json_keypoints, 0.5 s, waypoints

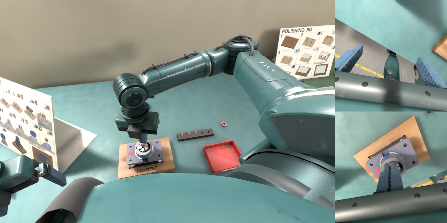R 345 -89 124, 0 -1 -100, -61 -79 1, 2. L 318 200 154, -1 0 -100, 0 -100 0, 110. Base. Head -30 48. Camera 98 -39 527, 58 -33 -74, -50 -87 0
{"right": {"points": [345.0, -87.0, 243.6, 352.0, -79.8, 123.5, 338.6, -97.3, 123.7]}, "left": {"points": [318.8, 200.3, 273.6, 318.0, 135.5, 153.5, 317.8, 265.5, 153.7]}, "base": [0.0, 0.0, 0.000], "head": [-0.524, 0.838]}

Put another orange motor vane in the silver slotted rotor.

{"right": {"points": [345.0, -87.0, 231.8, 351.3, -80.6, 111.7, 339.2, -96.6, 111.9]}, "base": [-0.1, 0.2, 0.000]}
